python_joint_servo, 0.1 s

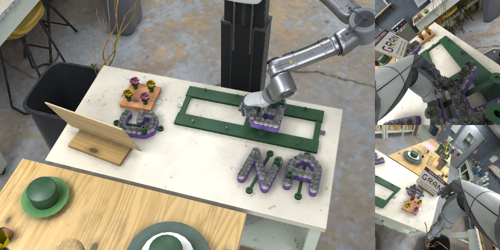R joints 13 111 25 130 -77 79 -129, 384 -300 468, 0 0 -100, 100 0 0, 104, tips 9 -10 133, 25 112 135, 7 113 135, -11 113 131. L joints 53 69 -71 112 101 -47 -41, 537 245 72, -6 3 -100, -10 99 4, 26, tips 15 -30 134, 26 -71 135, 7 -72 135, -11 -47 60. Torso joints 870. Base. Camera 1744 552 1460, -58 -29 -76, -39 92 -5
right.servo_j([0.228, 1.934, 0.436, 2.272, -1.350, 1.372, -2.252])
right.gripper.move(0.104)
right.move_thumb(0.009, -0.010, 0.133)
right.move_index(0.025, 0.112, 0.135)
right.move_middle(0.007, 0.113, 0.135)
right.move_ring(-0.011, 0.113, 0.131)
left.servo_j([0.928, 1.198, -1.241, 1.948, 1.762, -0.812, -0.720])
left.gripper.move(0.026)
left.move_thumb(0.015, -0.030, 0.134)
left.move_index(0.026, -0.071, 0.135)
left.move_middle(0.007, -0.072, 0.135)
left.move_ring(-0.011, -0.047, 0.060)
torso.move(0.870)
base.move(0.000, 0.000, 0.000)

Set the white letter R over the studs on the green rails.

right.servo_j([0.228, 1.933, 0.436, 2.272, -1.350, 1.373, -2.252])
left.servo_j([0.922, 1.200, -1.245, 1.956, 1.738, -0.791, -0.696])
left.gripper.move(0.011)
left.move_thumb(0.018, -0.059, 0.123)
left.move_index(0.024, -0.057, 0.131)
left.move_middle(0.006, -0.059, 0.130)
left.move_ring(-0.011, -0.046, 0.060)
